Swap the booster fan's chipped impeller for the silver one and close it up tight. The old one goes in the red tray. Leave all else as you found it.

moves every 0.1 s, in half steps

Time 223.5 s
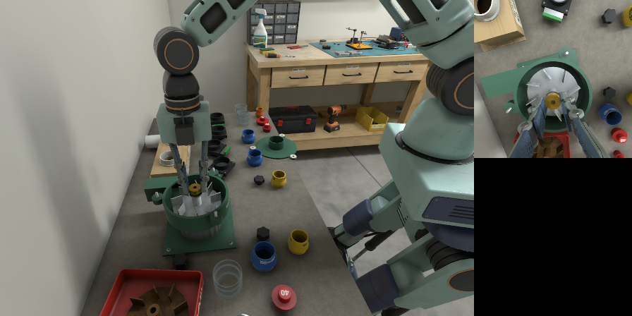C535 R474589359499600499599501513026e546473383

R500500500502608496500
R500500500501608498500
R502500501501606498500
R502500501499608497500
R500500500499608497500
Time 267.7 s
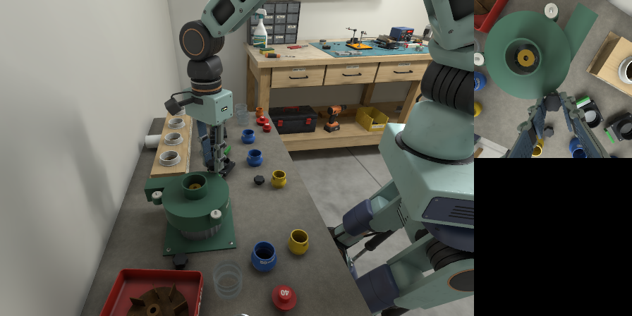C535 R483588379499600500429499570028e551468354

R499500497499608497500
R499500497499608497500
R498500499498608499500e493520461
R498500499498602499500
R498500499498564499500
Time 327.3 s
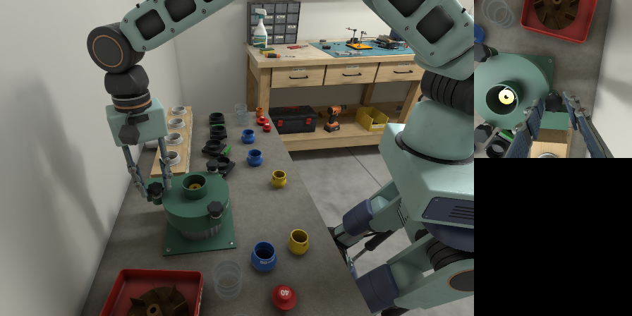C535 R453587356500600500411500454040e535486355

R500500500500392500500
R500500500500392500500
R500500500499394502500
R500500500499392502500
R500500500500392500500
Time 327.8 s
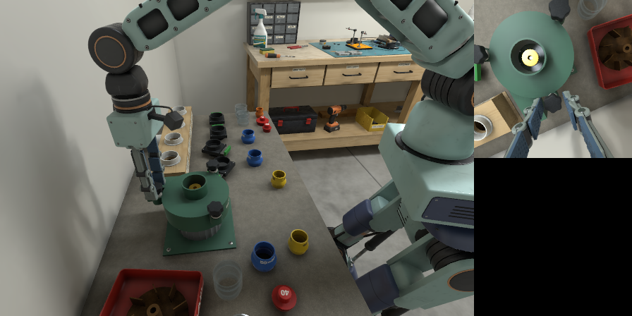C535 R453587356500600500493500400040e535486362

R500502500500394500500
R500502500500392500500
R500500500500392500500
R500500500497392501500
R500502500497392501500
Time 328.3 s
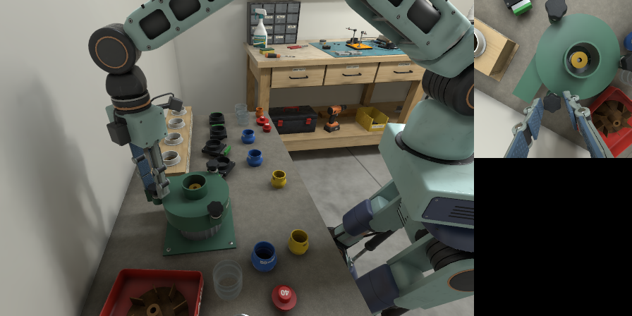C535 R453587356500600500587500451040e534486369

R500502500499392502500
R500502500500392500500
R500500500500394500500
R500500500499394502500
R500500500499392502500
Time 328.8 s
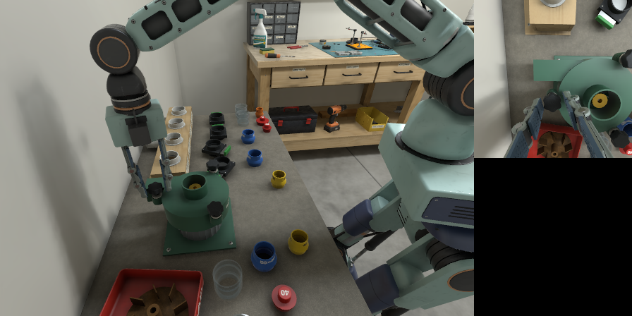C535 R453588356500600500587500549040e533488376

R500502500499392502500
R500502500499392502500
R502500501499392502500
R500500500500392500500
R500502500500400500500
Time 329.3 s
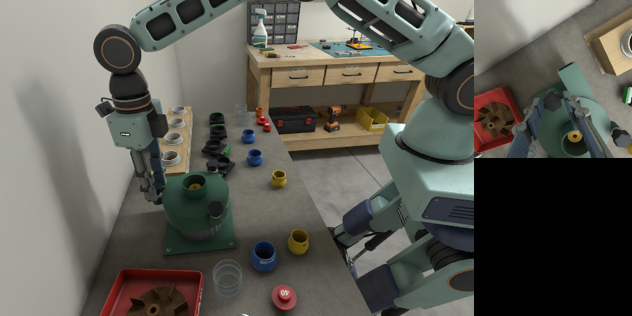C535 R453588356500600500513500599040e532491382

R500502500500438500500
hold
hold
hold
R499500502499500502460
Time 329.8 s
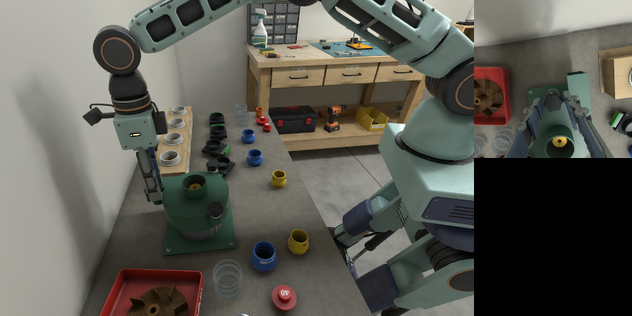C535 R453588356500600500476500597040e532492384

hold
hold
hold
hold
hold
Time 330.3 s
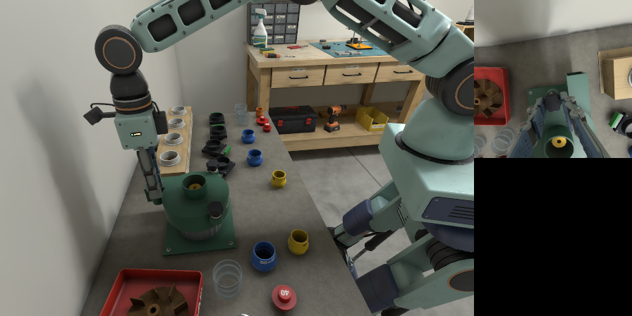C535 R453588356500600500476500597029e532492384

R501500498501526498500
R501500498501568498500
R500500500499598497500
R500500500499608497500
R500500500501608498500
